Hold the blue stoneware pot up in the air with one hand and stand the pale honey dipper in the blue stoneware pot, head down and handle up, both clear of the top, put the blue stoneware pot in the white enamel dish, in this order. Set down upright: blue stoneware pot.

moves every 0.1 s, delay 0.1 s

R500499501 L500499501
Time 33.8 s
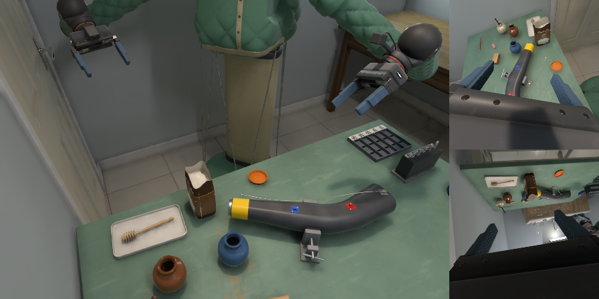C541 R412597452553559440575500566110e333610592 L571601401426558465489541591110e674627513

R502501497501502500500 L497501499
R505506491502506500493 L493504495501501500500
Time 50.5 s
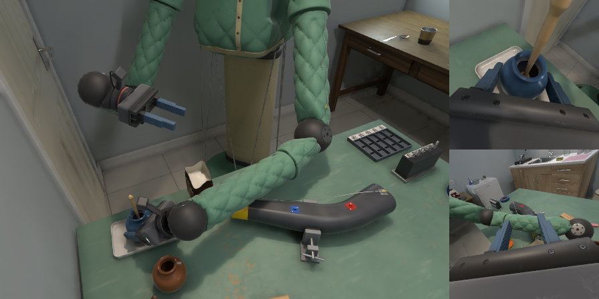C541 R472602393594522472472500404050e403658513 L436672369427557537545500589078e568647437

hold
hold
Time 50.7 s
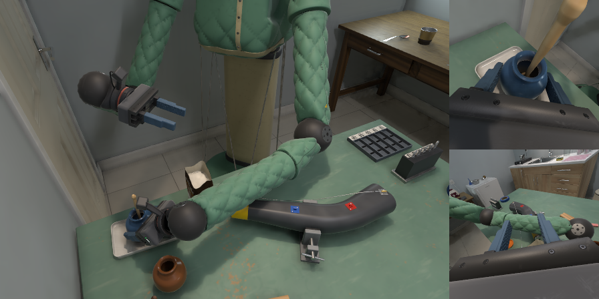C541 R472602393594522472472500404050e403658513 L436672369427557537545500589078e568647437

hold
hold
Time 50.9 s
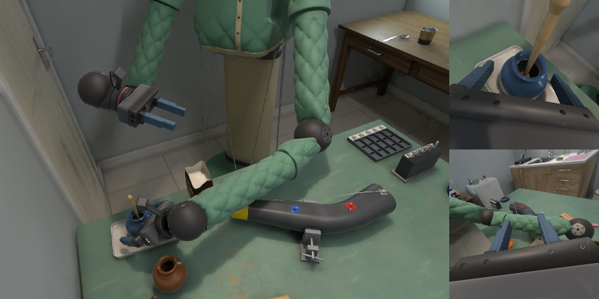C541 R472602393594522472472500404050e403658513 L437672369427558537545499589110e568647437

L500498501
L504495499
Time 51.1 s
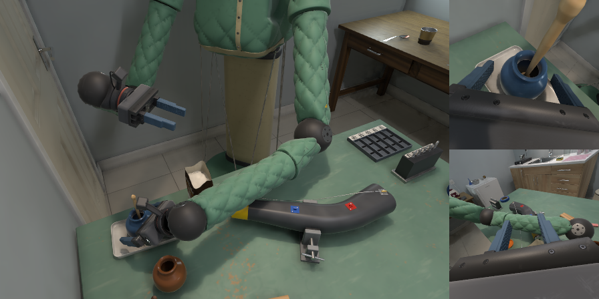C541 R472602393594522472472500404050e403658513 L437672369427558537545499589110e568647437

L510489496e502493493
L516482492
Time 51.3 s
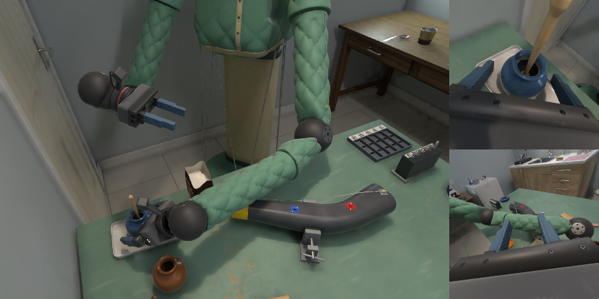C541 R472602393594522472472500404050e403658513 L437672369427558537545499589110e568647436

L521477490
L525472489
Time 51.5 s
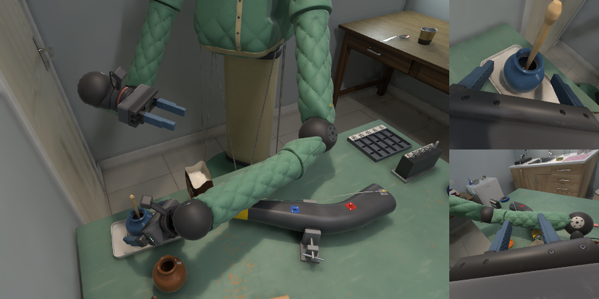C541 R472602393594522472472500404050e403658513 L441668366427558537545500589110e571645435

L528466487
L527462487
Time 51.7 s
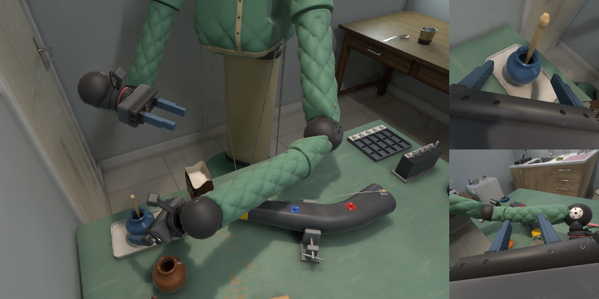C541 R472602393594522472472500404050e403658513 L447662364427558537545500589110e575644434

L525460488
L523460489
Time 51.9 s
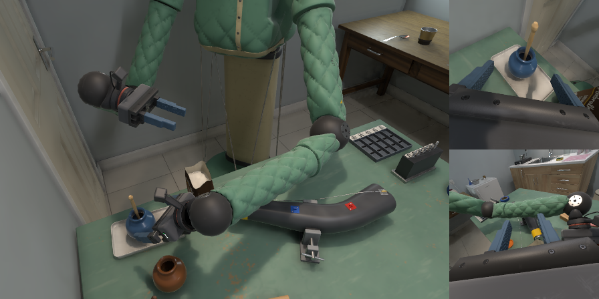C541 R472602393594522472472500404050e403658513 L451656362427558537545500589110e579641432

L520463491
L517468493
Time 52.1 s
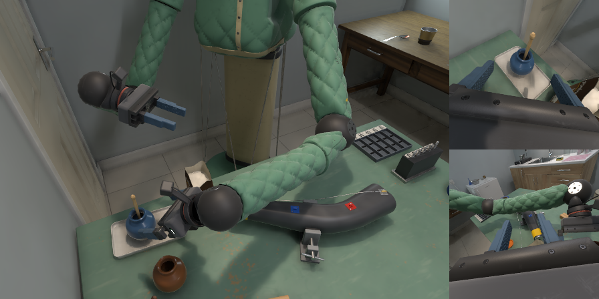C541 R472602393594522472472500404050e403658513 L457646358427558537545500589110e582638430

L514474494
L508481497
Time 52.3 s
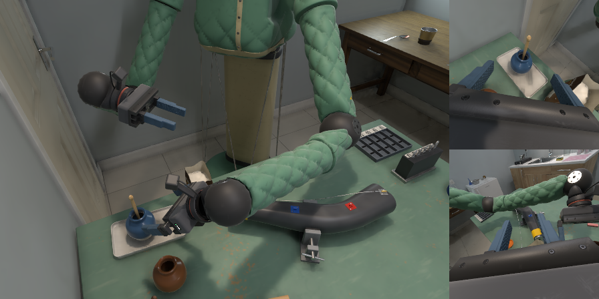C541 R472602393594522472472500404050e403658513 L461640357427558537545500589110e584636428

L503490499
hold
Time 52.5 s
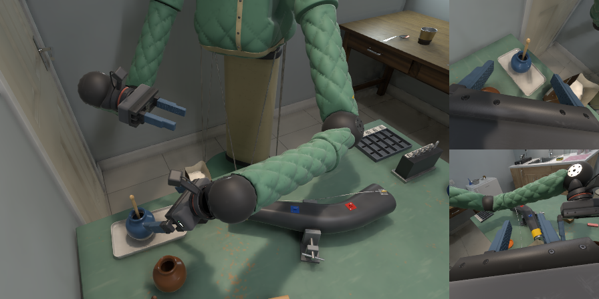C541 R472602393594522472472500404050e403658513 L462637356427558537545500589110e585634427

hold
hold
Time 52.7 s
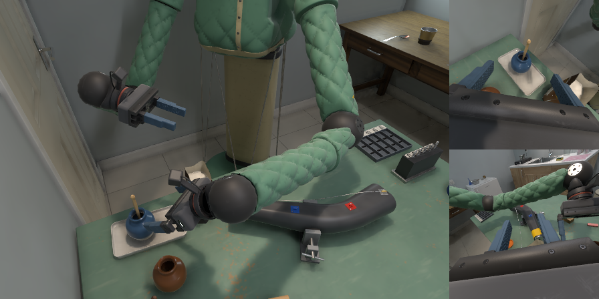C541 R472602393594522472472500404050e403658513 L462637356427558537545500589110e585634427

hold
hold
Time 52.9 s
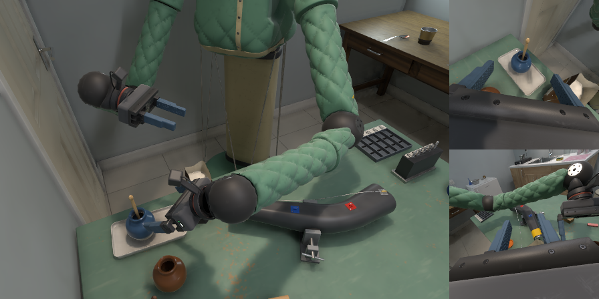C541 R472602393594522472472500404050e403658513 L462637356427558537545499589110e585634427

hold
hold
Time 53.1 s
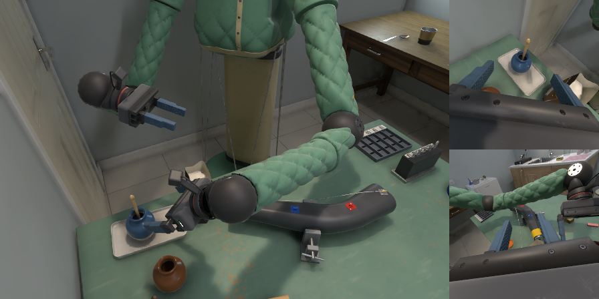C541 R472602393594522472472500404050e403658513 L462637356427558537545500589110e585634427

hold
hold
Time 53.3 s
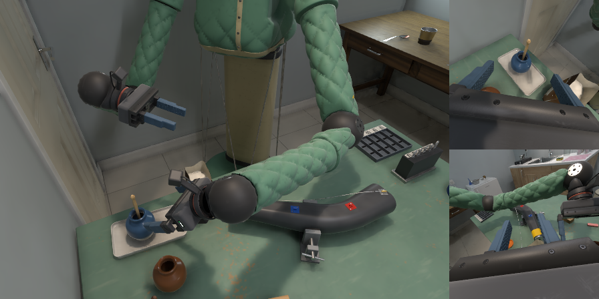C541 R472602393594522472472500404050e403658513 L462637356427558537545499589110e585634427

hold
hold
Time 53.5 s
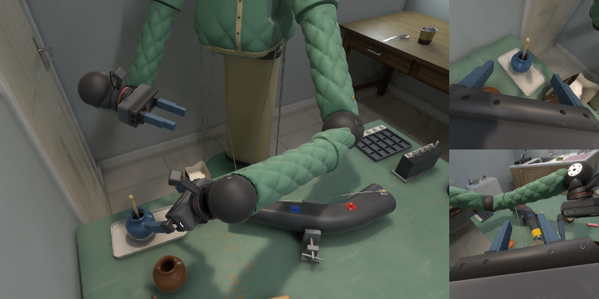C541 R472602393594522472472500404050e403658513 L462637356427558537545499589110e585634427

hold
hold
